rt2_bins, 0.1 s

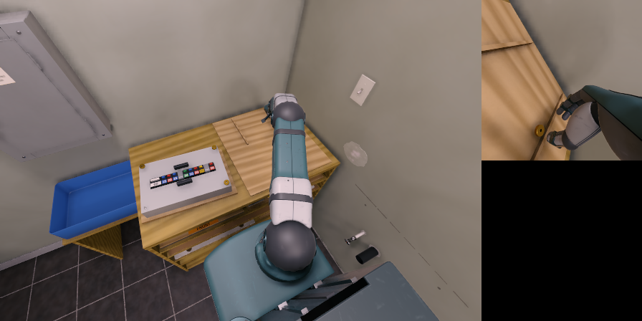R 723 -387 96, -2 -37 -93, 100 -7 0, 36, tips 15 22 125, 21 72 125, 4 72 125. Base. Head -24 54. Camera 7 142 870, 54 -24 -81, -41 -91 0

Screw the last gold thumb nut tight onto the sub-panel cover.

0 128 120 118 127 129 127 160 128 128 128 128 128 128 128 128 128 128 128 128 128 128
